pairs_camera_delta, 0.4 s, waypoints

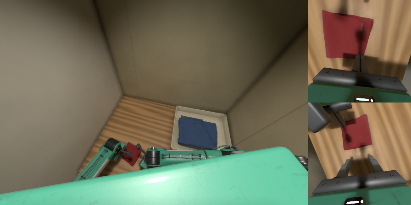R -70 374 767, -32 43 84, 49 -69 54, 60. L -233 378 828, 3 63 78, -49 69 -54, 2. Base. Head -9 52. Camera 906, 0 -62 -79

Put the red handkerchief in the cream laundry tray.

R: position x=+0 y=+0 z=+0 | L: position x=-6 y=-7 z=-19 rotation rx=+3.6 ry=+6.2 rz=-4.2 grip=+38 | base forward=+0 left=+0 turn_left=+0.0 | head pan=+0.1 tilt=+0.2
